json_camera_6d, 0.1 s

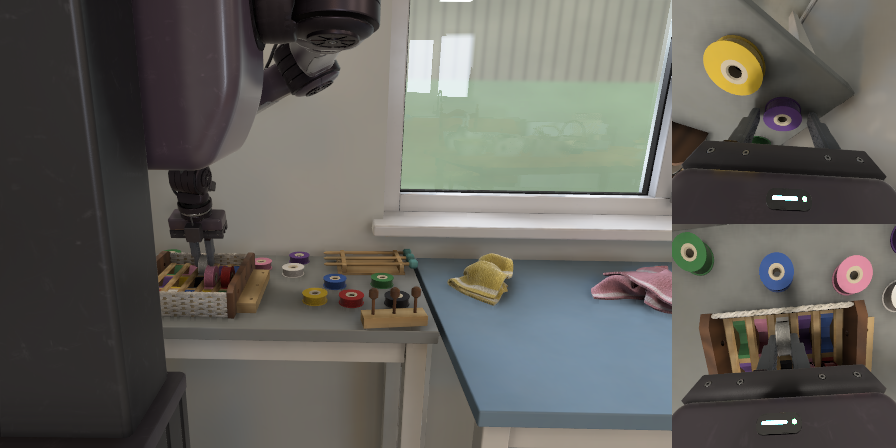R -294 81 1043, -1 85 52, 100 2 -1, 18. L -530 75 1180, 29 86 41, -49 -24 84, 68. Camera 411, 1 -96 -27
{"right": {"position": [-0.294, 0.081, 1.043], "rotation": [0.016, -0.521, 0.854, 1.000, 0.015, -0.010], "gripper": 0.018}, "left": {"position": [-0.530, 0.075, 1.180], "rotation": [-0.825, 0.442, -0.351, -0.486, -0.239, 0.840], "gripper": 0.068}}

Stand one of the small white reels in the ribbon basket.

{"right": {"position": [-0.294, 0.082, 1.042], "rotation": [0.016, -0.519, 0.854, 1.000, 0.016, -0.009], "gripper": 0.000}, "left": {"position": [-0.530, 0.076, 1.179], "rotation": [-0.825, 0.443, -0.352, -0.487, -0.240, 0.840], "gripper": 0.068}}
